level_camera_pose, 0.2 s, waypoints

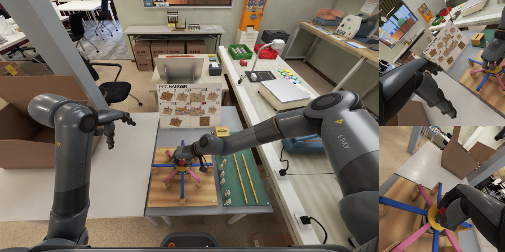R -36 640 318, -5 100 1, -96 -6 26, 18, tips 19 30 122, 25 61 124, 6 67 124, -14 43 56. L -254 417 331, -1 100 -1, -33 -1 -94, 96, tips 17 13 122, 29 -106 123, 6 -107 125, -18 -107 121. Base. Head 0 49. Camera 759, 0 75 66, 100 0 0
R491660330495600501404494526018t500500500i500500500m500500500r500500500 L436604333499600499467499406096t500500500i500500500m500500500r500500500 B500500500 E500500

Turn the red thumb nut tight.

R491660330495600502410494542003t503533485i499485494m500480491
